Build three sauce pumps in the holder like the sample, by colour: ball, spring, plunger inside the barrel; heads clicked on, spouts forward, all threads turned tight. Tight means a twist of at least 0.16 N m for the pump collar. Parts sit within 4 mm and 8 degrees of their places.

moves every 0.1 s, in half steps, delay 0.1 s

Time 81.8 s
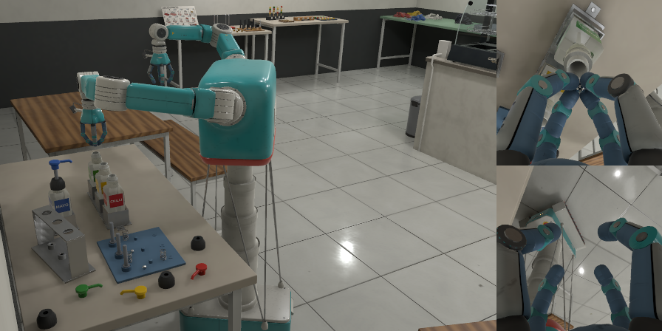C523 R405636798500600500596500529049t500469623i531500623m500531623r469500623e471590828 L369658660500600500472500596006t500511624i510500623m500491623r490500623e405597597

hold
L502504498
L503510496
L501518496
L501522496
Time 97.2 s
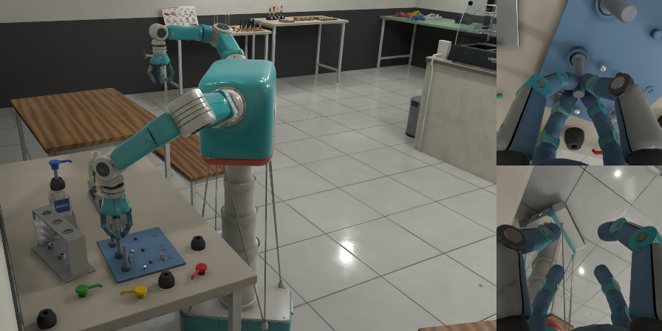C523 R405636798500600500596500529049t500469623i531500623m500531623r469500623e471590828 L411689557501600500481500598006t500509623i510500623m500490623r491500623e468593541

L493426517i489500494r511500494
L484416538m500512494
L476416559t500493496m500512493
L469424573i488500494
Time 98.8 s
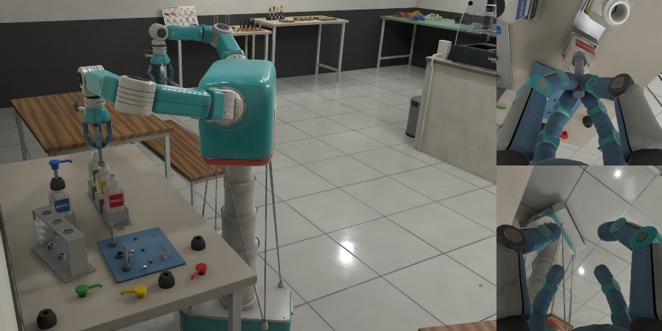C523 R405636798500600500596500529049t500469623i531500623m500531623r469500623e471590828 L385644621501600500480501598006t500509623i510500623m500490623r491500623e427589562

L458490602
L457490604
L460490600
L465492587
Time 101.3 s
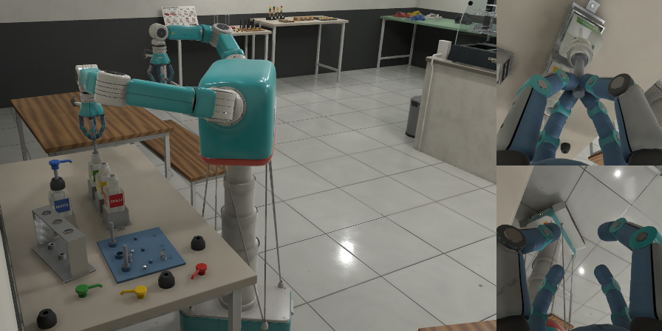C523 R405636798500600500596500529049t500469623i531500623m500531623r469500623e471590828 L369653660501600498480502598006t500509623i510500623m500490623r491500623e405594598

L500508498i485501491m501515491r514501492
Li485501491m501515491r514501492
L502498500i485501491m501515491r514501492
Li485501491m501515491r514501492
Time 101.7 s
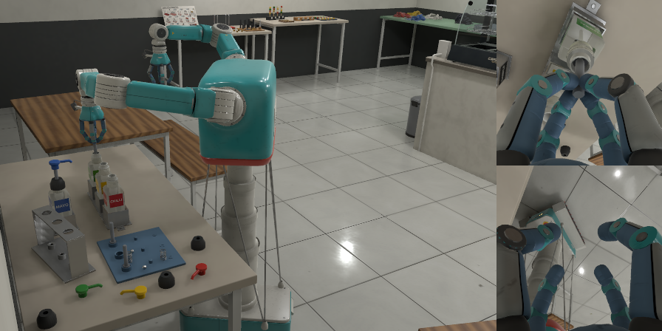C523 R405636798500600500596500529049t500469623i531500623m500531623r469500623e471590828 L369656659501600498480502598006t500509623i510500623m500490623r491500623e405596598

Li485501491m501515491r514501492
Li485501491m501515491r514501492
Lt500495497i492501496m500508496r507501496
Lt500499500i499500500m500501500r501500500
Lt500502500i501500500m500499500r499500500
Lt500503500i503500500m500497500r497500500
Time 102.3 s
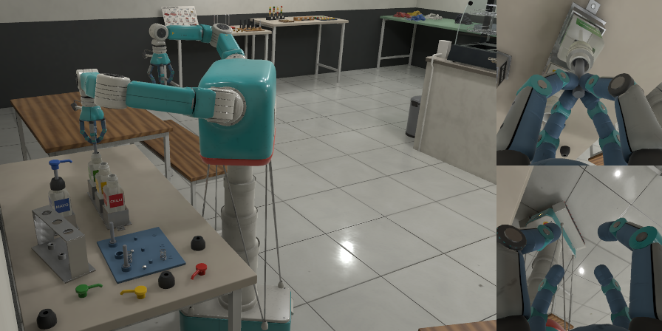C523 R405636798500600500596500529049t500469623i531500623m500531623r469500623e471590828 L369656659501600498480502598007t500510623i510500623m500489623r490500623e405596598

L502490498t500504499i504500499m500497499r496500499
L502476498t500504500m500496500
L503464496500498500500i503500500m500496500r496500500
L506454491
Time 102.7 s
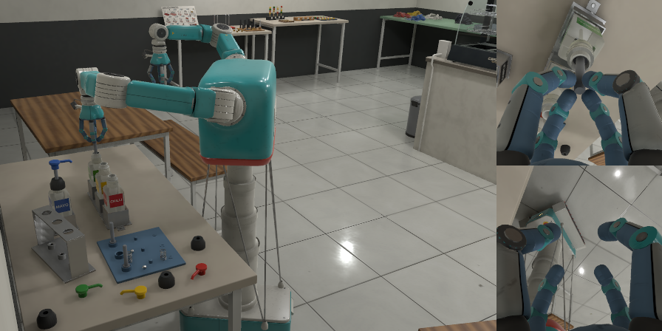C523 R405636798500600500596500529049t500469623i531500623m500531623r469500623e471590828 L369654659501600498480502598014t500514622i514500623m500486623r487500622e405595597

L515462474500494500500
L528486452500488500500t500501500i501500500
L538506430500482500500i501500500r499500500
L548518414500478500500t500501500i501500500
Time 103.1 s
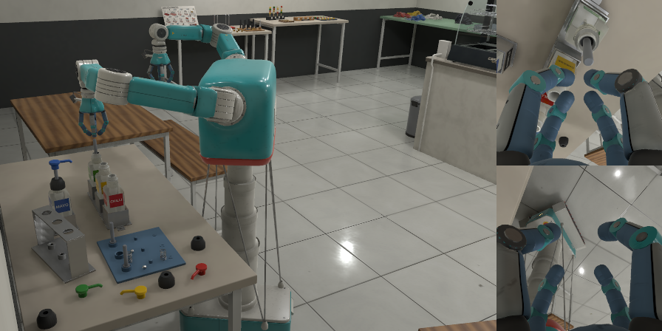C523 R405636798500600499596500529049t500469623i531500623m500531623r469500623e471590828 L372648654501600498475502597018t500515623i515500623m500484623r484500623e408591592

L551520406500474500500
L551520404500474500500
L551520404500476500500t500501500i501500500
L553522405500476500500
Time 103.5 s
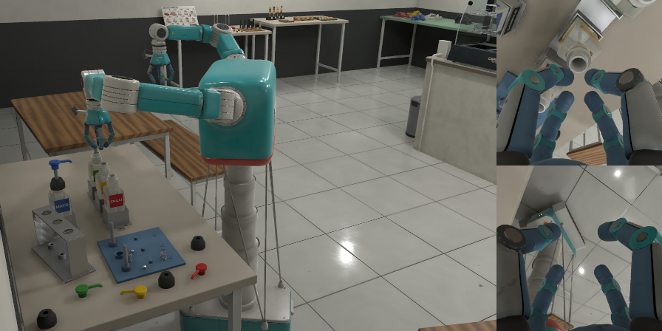C523 R405636798500600500596500529049t500469623i531500623m500531623r469500623e471590828 L382652634501600499458502591019t500516623i516500623m500484623r484500623e418592572

L553522405500474500500
L551522406500476500500e580494436
L551528406500476500500m500499500r499500500
L551532408500476502500
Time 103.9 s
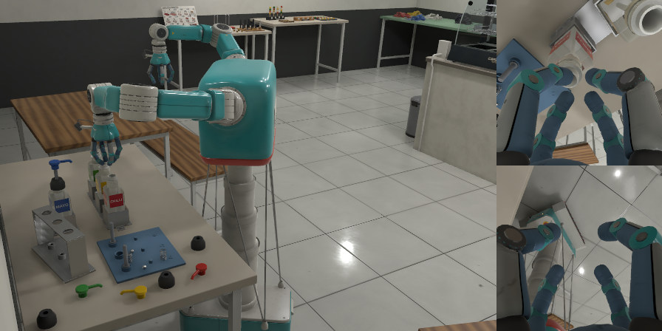C523 R405636798500600500596500529049t500469623i531500623m500531623r469500623e471590828 L393658613501600499442501582020t500517623i517500623m500484623r484500623e434592556

L548540410500476500500
L546546411500478500500
L545550415500480500500t500501500i501500500
L547552416500478500500
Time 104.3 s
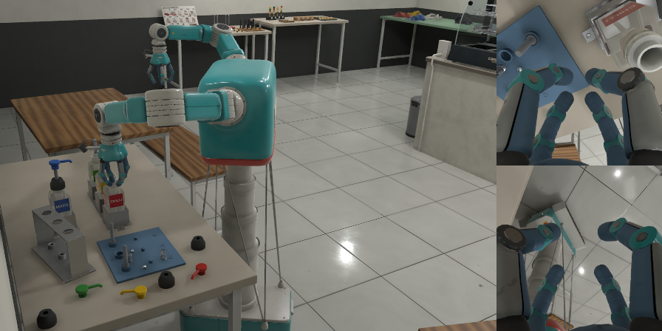C523 R405636798500600500596500529049t500469623i531500623m500531623r469500623e471590828 L403667593500600499428501570021t500517623i517500623m500483623r483500623e453592545

L545552415500478500500
L547552416500478500500
L544550419500480502500
L539546424498482502500
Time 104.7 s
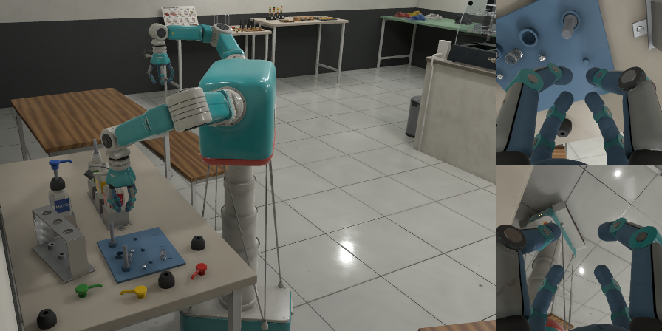C523 R405636798500600500596500529049t500469623i531500623m500531623r469500623e471590828 L412679575500600500418500557022t500518623i518500623m500483623r483500623e467592542

L529538445500486500500
L518530469500492500500
L509520487500496500500
hold
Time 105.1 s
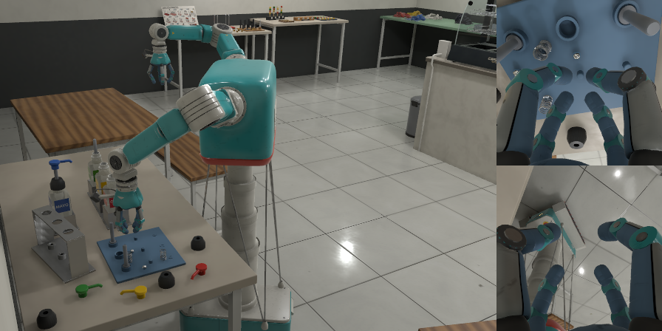C523 R405636798500600500596500529049t500469623i531500623m500531623r469500623e471590828 L419688563500600500412500548022t500518623i518500623m500483623r483500623e473591541

hold
hold
L500498500
hold
L500508500500502500500
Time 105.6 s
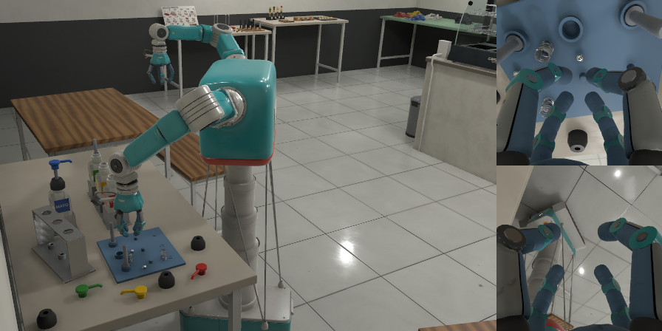C523 R405636798500600500596500529049t500469623i531500623m500531623r469500623e471590828 L419689562500600500412500548022t500518623i518500623m500483623r483500623e473591541

L500520502500506500500
L500538502500510500500
L500550502500512500500
L500552500500508500500
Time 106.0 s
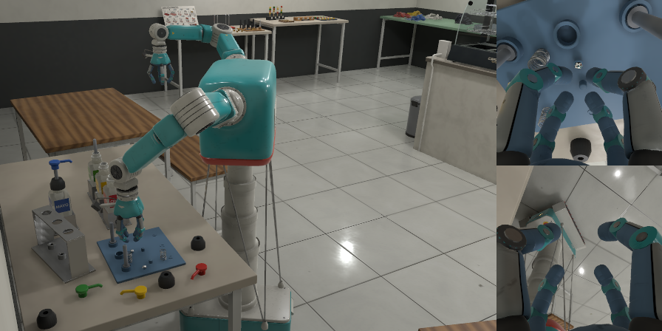C523 R405636798500600500596500529049t500469623i531500623m500531623r469500623e471590828 L419696563500600500415500552022t500518623i518500623m500483623r483500623e469593541

L502546500500506500500
L502536500
L502526500
L500514500
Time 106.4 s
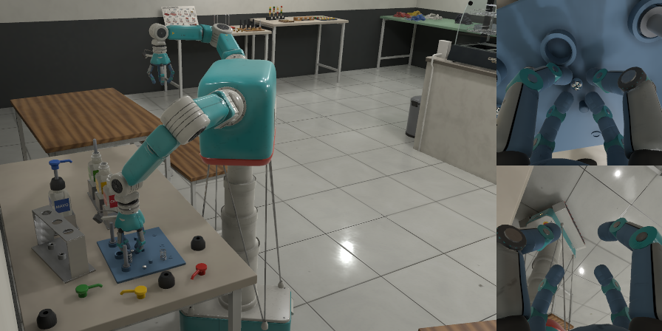C523 R405636798500600500596500529049t500469623i531500623m500531623r469500623e471590828 L419705563500600500417500555022t500518623i517500623m500483623r483500623e464598541

Lm500499500
Li502500501
Lt500500501r499500501
L500504500t500497501i498500501m500503500r503500501
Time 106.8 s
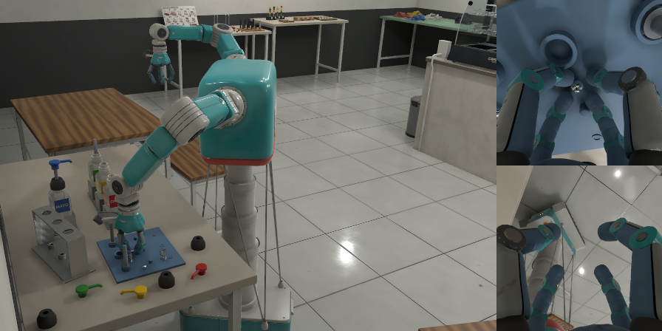C523 R405636798500600500596500529049t500469623i531500623m500531623r469500623e471590828 L419706563500600500417500555022t500518623i516500622m500483623r483500623e463599541

L500502500t500496501i497500501m500504501
L500500500500502500500t500496500r504500500
L502500498t500495500i495500500m500505500r505500500
Lt500495500i495500500m500506500r505500500
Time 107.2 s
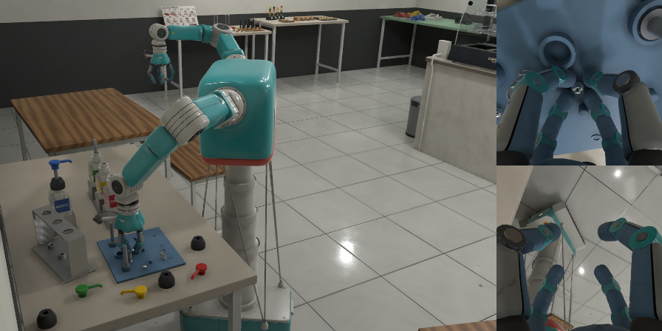C523 R405636798500600500596500529049t500469623i531500623m500531623r469500623e471590828 L418705563499600500417500556014t500514623i514500623m500486623r486500623e463599541

Lt500495500i495500500r505500500
Li499500500m500501500r501500500
Lt500496497i494500496m500506496r506500496
Lt500493495i488500493m500512493r512500493
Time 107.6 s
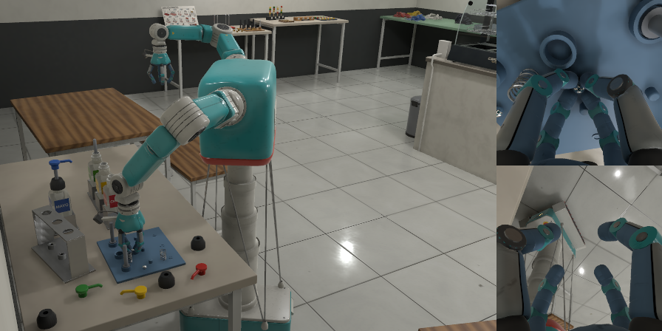C523 R405636798500600500596500529049t500469623i531500623m500531623r469500623e471590828 L418705563500600500417500556009t500510624i511500624m500488624r488500624e463599541

L502498500t500490493i484500490m500516490r516500490
L502486500t500491495m500515492r514500492
L500472500i486500492
L497452506
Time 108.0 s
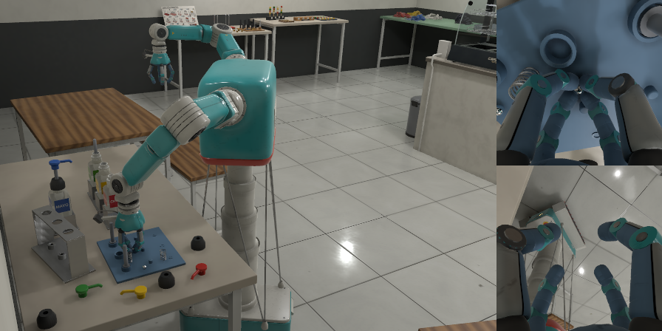C523 R405636798500600500596500529049t500469623i531500623m500531623r469500623e471590828 L418704563500600500417500556007t500509622i510500623m500489623r490500622e464598541

L493436517
L480432539500498500500
L470434561
L461434574500496498500
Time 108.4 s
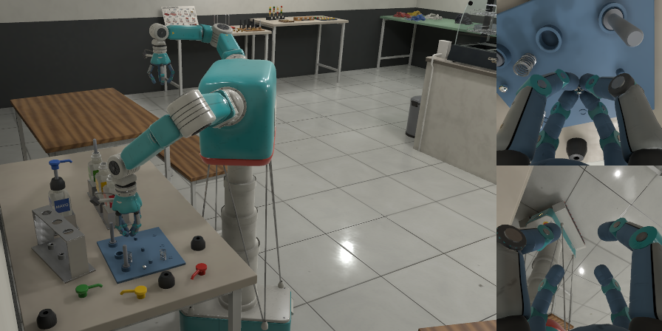C523 R405636798500600500596500529049t500469623i531500623m500531623r469500623e471590828 L415691569500600500417500555007t500510622i510500623m500489623r490500622e467594541

L461434576e459494510
L461432576500498500500e455496512
L460430578500498500500e451498513
L462434578500496500500e444498517
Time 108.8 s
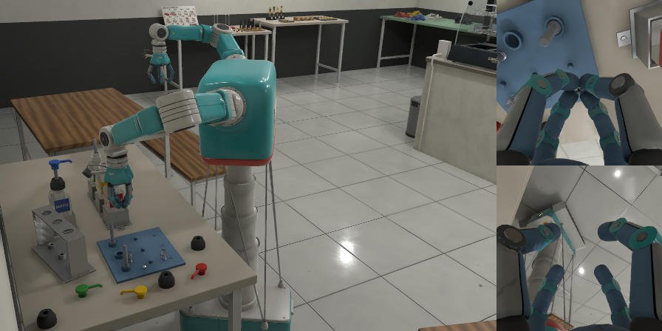C523 R405636798500600500596500529049t500469623i531500623m500531623r469500623e471590828 L407677585500600499416500554007t500510622i510500623m500489623r490500622e460593543

L458434579502496500500e438492524
L457440581502496500500
L457448585500496500500
L456460589
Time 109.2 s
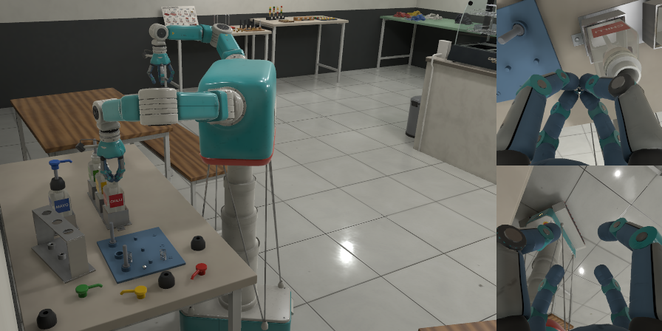C523 R405636798500600500596500529049t500469623i531500623m500531623r469500623e471590828 L398664603500600500414500551007t500510622i510500623m500489623r490500622e446592548

L453470595500498500500
L450476596500496500500
L453480593e425494571
L459484582502496500500
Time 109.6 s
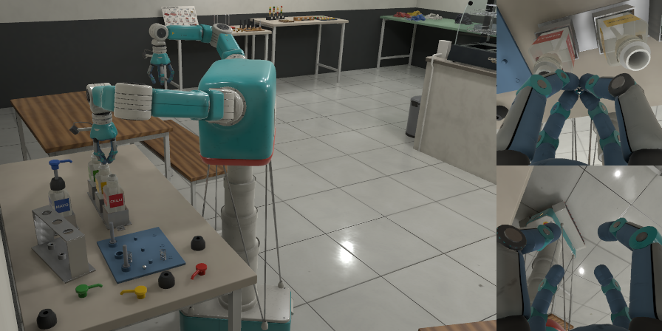C523 R405636798500600500596500529049t500469623i531500623m500531623r469500623e471590828 L388658623501600499413501549007t500510622i510500623m500489623r490500622e428593561

L469490565
L482502539
L493512517500500502500
L499510504
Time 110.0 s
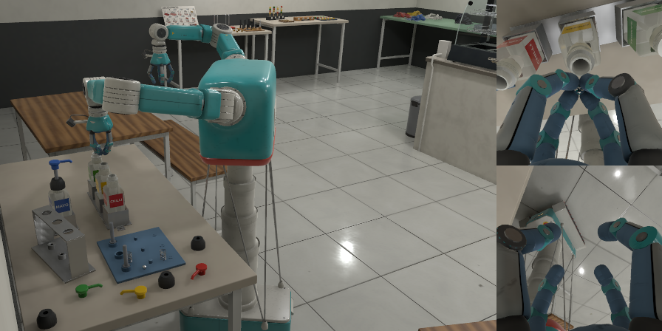C523 R405636798500600500596500529049t500469623i531500623m500531623r469500623e471590828 L382657635501600500412501548007t500510622i510500623m500489623r490500622e418592572

hold
hold
L502504498
L502512498
L502520500
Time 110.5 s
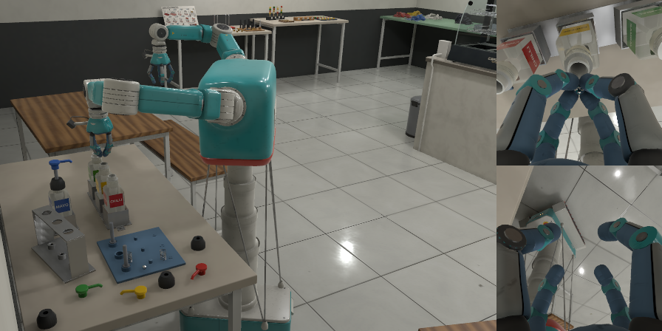C523 R405636798500600500596500529049t500469623i531500623m500531623r469500623e471590828 L382659636500600500412500548007t500510622i510500623m500489623r490500622e417593573

L502522500
L502520498
L502512498
L502504500
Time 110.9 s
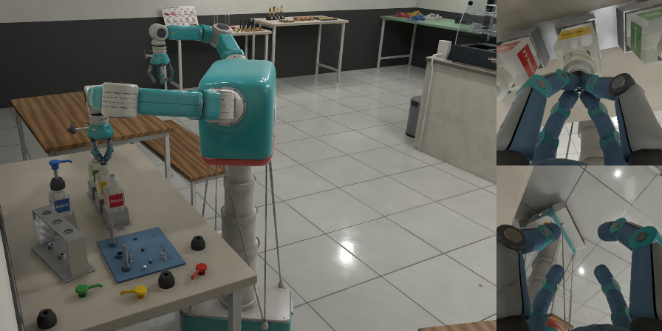C523 R405636798500600500596500529049t500469623i531500623m500531623r469500623e471590828 L382664636501600500412501548007t500510622i510500623m500489623r490500622e416596573

L502500500
hold
hold
Lt500493497i489500495m500511494r511500495
L502496500500502500500t500498499i496500498m500504498r504500498
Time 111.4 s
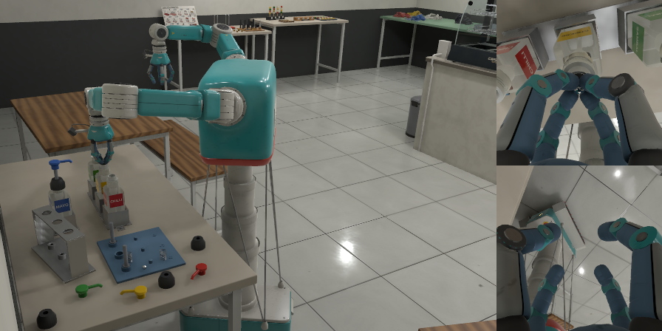C523 R405636798500600500596500529049t500469623i531500623m500531623r469500623e471590828 L382665636501600500412500548007t500510622i510500623m500489623r490500622e416596573

Lt500501500i501500500m500499500r499500500
L502496500500498500500t500502500i502500500m500498500r498500500
L502486498t500503500i503500500m500497500r497500500
L505476495t500503500i503500500m500497500r497500500
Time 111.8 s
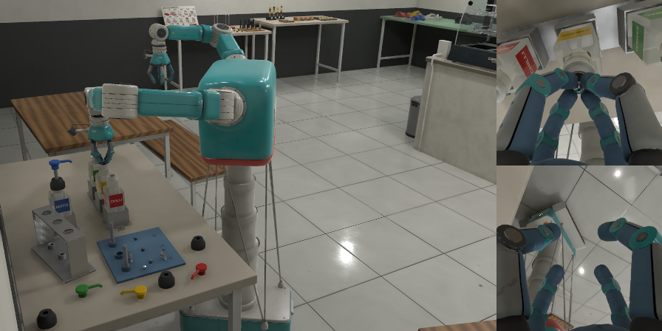C523 R405636798500600500596500529049t500469623i531500623m500531623r469500623e471590828 L382665636501600500412501548010t500511623i512500623m500488623r488500623e416596573

L516470481
L530474463t500503500i504500500m500497500r497500500
L546484444t500503500
L557496428t500503500i503500500m500498500r497500500
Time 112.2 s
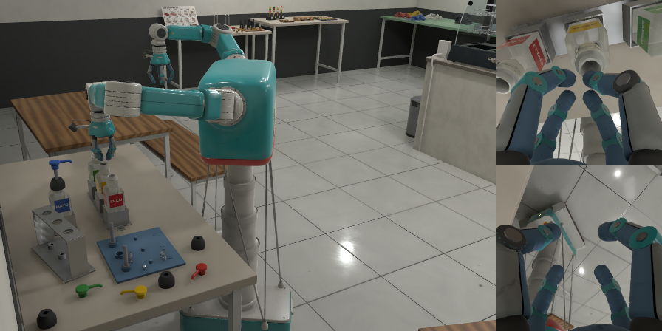C523 R405636798500600500596500529049t500469623i531500623m500531623r469500623e471590828 L385660631500600500412500548016t500514623i514500623m500485623r485500623e420593569

L561502420m500498500
L563504419t500502500i502500500
L565510419
L565516419m500499500r499500500
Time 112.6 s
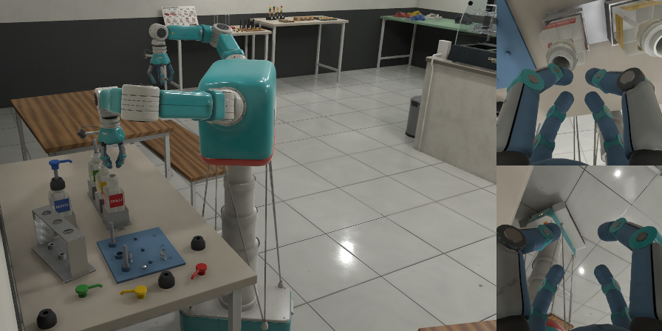C523 R405636798500600500596500529049t500469623i531500623m500531623r469500623e471590828 L398660615500600500412500548021t500517623i517500623m500483623r483500623e436592555

L563524421m500499500r499500500
L563530421t500501500i501500500m500498500r498500500
L560534422m500499500
L560534422t500501500i501500500m500499500
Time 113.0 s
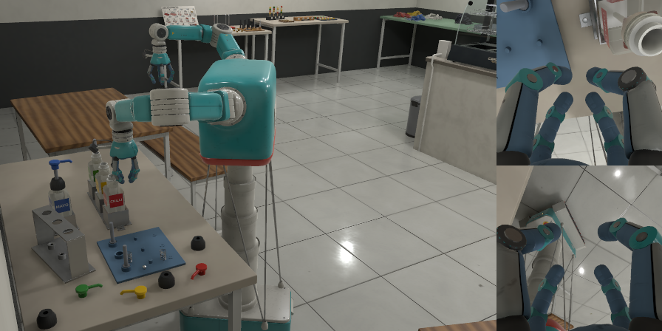C523 R405636798500600500596500529049t500469623i531500623m500531623r469500623e471590828 L411666597500600500412500548023t500518623i518500623m500482623r482500623e456591545

L560534422t500501500i501500500m500499500
L560534422t500501500i501500500r499500500
L560536424i501500500m500499500
L560536422t500501500i501500500m500499500r499500500e574486506
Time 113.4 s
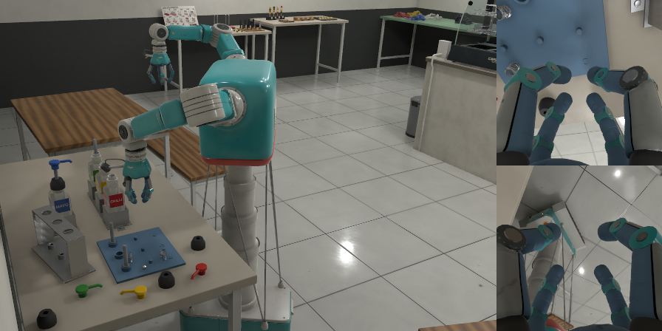C523 R405636798500600500596500529049t500469623i531500623m500531623r469500623e471590828 L423674580500600500412500548026t500520623i519500623m500481623r480500623e476588542

L560534422i501500500m500499500e567488509
L559534426t500501500i501500500m500499500r499500500e557488511
L554532433i501500500m500499500
L546528442
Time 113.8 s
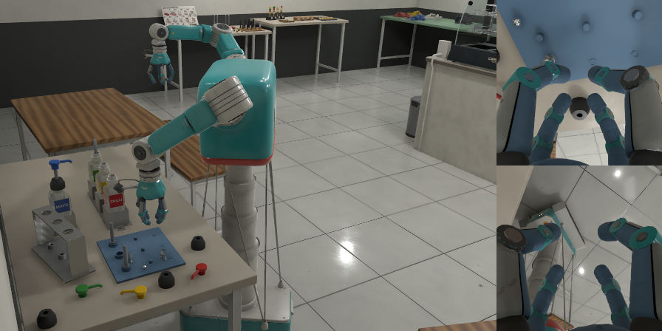C523 R405636798500600500596500529049t500469623i531500623m500531623r469500623e471590828 L436682564500600500412500548027t500520623i520500623m500480623r480500623e491585544

L528522463
L514518482
L505510495
hold
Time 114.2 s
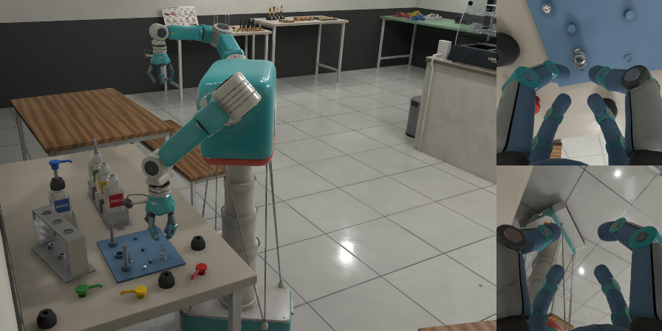C523 R405636798500600500596500529049t500469623i531500623m500531623r469500623e471590828 L442687555500600500412500548028t500521623i521500623m500479623r479500623e494584545

hold
L500498500500502500500
hold
hold
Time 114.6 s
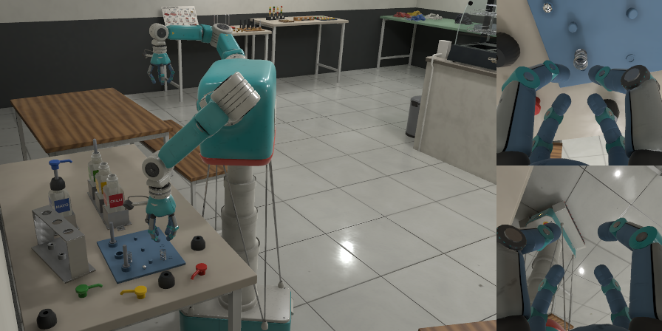C523 R405636798500600500596500529049t500469623i531500623m500531623r469500623e471590828 L443688555500600500412500548028t500521623i521500623m500479623r479500623e494584545

hold
hold
L500498500
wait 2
L500512502
L500528502
L500542502
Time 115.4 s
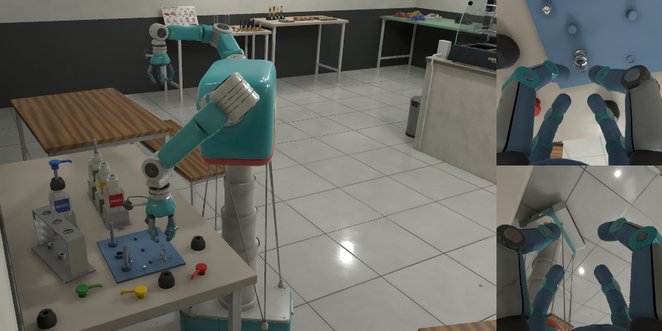C523 R405636798500600500596500529049t500469623i531500623m500531623r469500623e471590828 L442689555500600500412500548028t500521623i521500623m500479623r479500623e493584544

L500548502t500496500i496500500m500504500r504500500
L500542500t500495500i495500500m500505500r505500500
L500532500i495500500m500505500
L500516500t500495500i495500500m500505500r505500500
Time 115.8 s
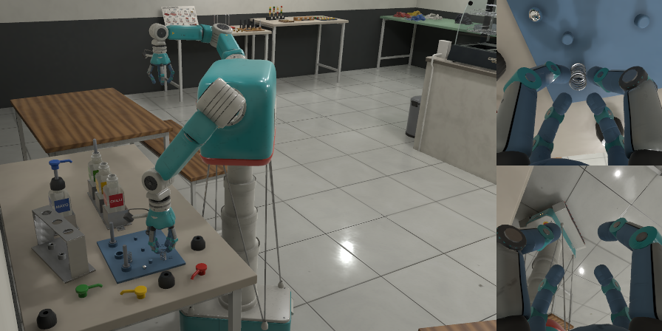C523 R405636798500600500596500529049t500469623i531500623m500531623r469500623e471590828 L442699556500600500412500548023t500518623i519500623m500481623r481500623e484588542

Lt500495500i495500500m500505500r505500500
Lt500495500i495500500m500505500r505500500
Lt500499500r503500500
Lt500497498i494500497m500507497r506500497
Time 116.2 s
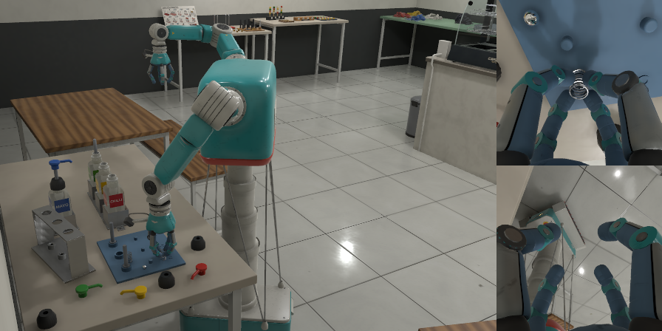C523 R405636798500600500596500529049t500469623i531500623m500531623r469500623e471590828 L442701556500600500412500548014t500513624i514500624m500485624r486500624e482589542

Lt500493495i488500493m500512493r512500493
L502496500t500489494i484500491m500516491r516500491
L502486500t500490495r515500492
L500472502i486500492m500514492r514500492
